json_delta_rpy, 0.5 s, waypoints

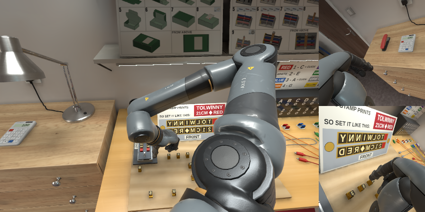R 314 -362 995, 0 0 -100, -33 -94 -1, 58, tips 16 -2 125, 28 97 126, 6 47 95, -13 40 66. L 569 208 1302, 0 0 -100, -100 0 0, 96, tips 17 13 122, 29 -106 123, 6 -107 125, -18 -107 121. Base. Head -51 38. Camera 105 -67 1493, 50 -62 -61, -78 -63 0

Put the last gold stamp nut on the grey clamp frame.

{"right": {"position": {"x": -0.1, "y": 0.0, "z": 0.1}, "grip": 0.74, "thumb": {"thumb_x": 0.0, "thumb_y": -11.1, "thumb_z": -2.5}, "index": {"index_x": 0.7, "index_y": 8.4, "index_z": -2.1}, "middle": {"middle_x": 0.0, "middle_y": -3.3, "middle_z": -20.5}, "ring": {"ring_x": -0.2, "ring_y": 0.1, "ring_z": -0.3}}, "left": {"position": {"x": -0.2, "y": 0.0, "z": 0.1}}, "base": {"forward": -0.1, "left": 0.0, "turn_left": 0.0}, "head": {"pan": 0.2, "tilt": 0.0}}
